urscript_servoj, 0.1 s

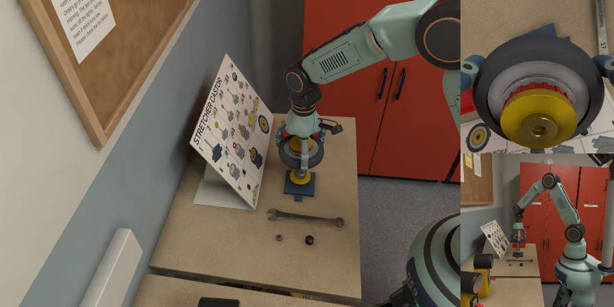R joints 52 21 108 5 48 -76, 280 -368 146, 0 -1 -100, 94 34 -1, 116, tips 0 -64 147, 57 34 147, -58 34 147. Torso joints 308. Base. Camera 499 322 886, -2 -70 -71, -98 14 -11
servoj([0.9156, 0.3640, 1.8885, 0.0885, 0.8291, -1.3185])
rq_move(47)
set_thumb([0.000, -0.064, 0.147])
set_index([0.057, 0.034, 0.147])
set_middle([-0.058, 0.034, 0.147])
set_torso([0.308])
set_base([0.000, 0.000, 0.0000])

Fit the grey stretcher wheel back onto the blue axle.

servoj([0.9161, 0.3884, 1.9062, 0.0970, 0.7858, -1.3283])
rq_move(74)
set_thumb([0.000, -0.017, 0.139])
set_index([-0.005, -0.002, 0.126])
set_middle([0.004, -0.002, 0.128])
set_base([0.000, 0.000, -0.0001])
